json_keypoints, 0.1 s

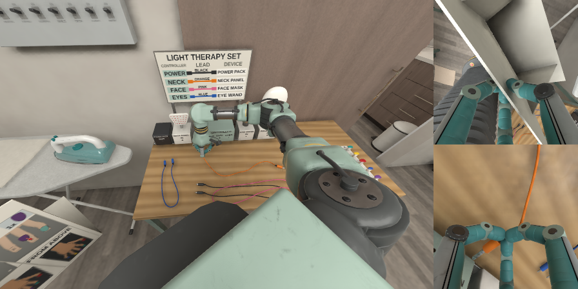R 507 -257 896, -7 4 -100, 10 99 3, 1, tips 0 -9 133, 7 4 130, -7 6 133. L 345 426 1166, 4 1 -100, 94 34 4, 0, tips 0 9 145, 5 -4 145, -5 -5 145. Base. Head -35 48. Camera 90 -44 1483, 54 -38 -75, -57 -82 0
{"right": {"points": [515.2, -261.1, 1015.3, 505.8, -267.3, 895.3, 508.0, -245.9, 895.9], "thumb": [0.0, -9.1, 132.7], "index": [6.8, 3.7, 129.9], "middle": [-7.3, 6.0, 132.7]}, "left": {"points": [340.8, 424.6, 1285.9, 354.7, 429.2, 1166.3, 335.9, 422.4, 1165.6], "thumb": [0.0, 8.7, 145.4], "index": [4.8, -4.4, 145.3], "middle": [-4.8, -4.6, 145.3]}, "base": [0.0, 0.0, 0.000], "head": [-0.612, 0.838]}

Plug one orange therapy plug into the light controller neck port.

{"right": {"points": [531.8, -270.7, 1003.2, 523.3, -276.5, 883.2, 525.3, -256.6, 883.7], "thumb": [0.0, -6.4, 130.7], "index": [6.1, 3.3, 129.4], "middle": [-3.2, 1.8, 129.4]}, "left": {"points": [340.3, 424.6, 1286.7, 368.3, 434.3, 1167.8, 321.8, 417.4, 1165.8], "thumb": [0.0, -14.9, 129.7], "index": [-22.6, 13.6, 119.9], "middle": [22.6, 13.5, 119.9]}, "base": [0.1, 0.0, 0.000]}
